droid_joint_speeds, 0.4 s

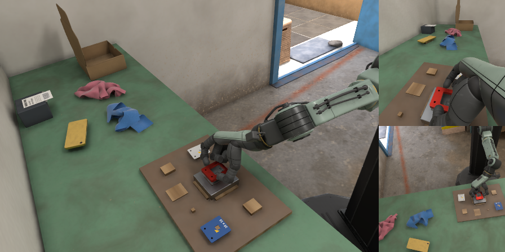R joints -17 -10 104 -40 -62 108, 558 30 61, 55 21 -81, 36 -93 0, 28, tips 22 23 130, 22 88 131, 8 54 76, -13 52 68. Torso joints 783. Camera 650 558 657, -7 -78 -62, -98 18 -11

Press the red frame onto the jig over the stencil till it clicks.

[0.01, 0.00, -0.02, 0.01, 0.03, 0.02, 0.89, 0.000, 0.000, 0.000, 0.000, 0.000, 0.000, 0.000, 0.000, 0.000, 0.000, 0.000, 0.000, 0.000]
